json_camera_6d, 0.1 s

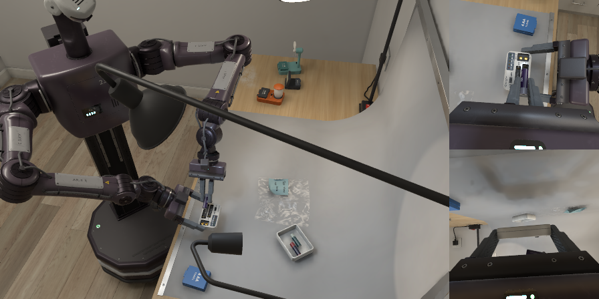R -66 213 1245, 89 42 19, 19 -71 68, 93. L -59 156 1230, -6 96 29, -98 -11 15, 13. Camera 1131, -4 -69 -72
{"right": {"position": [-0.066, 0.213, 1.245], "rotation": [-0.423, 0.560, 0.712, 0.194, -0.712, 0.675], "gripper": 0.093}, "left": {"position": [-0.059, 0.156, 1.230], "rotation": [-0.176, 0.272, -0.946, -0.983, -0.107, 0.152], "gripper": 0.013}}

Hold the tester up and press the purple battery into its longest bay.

{"right": {"position": [-0.066, 0.213, 1.245], "rotation": [-0.423, 0.561, 0.712, 0.194, -0.712, 0.675], "gripper": 0.083}, "left": {"position": [-0.060, 0.157, 1.230], "rotation": [-0.177, 0.271, -0.946, -0.982, -0.107, 0.153], "gripper": 0.000}}
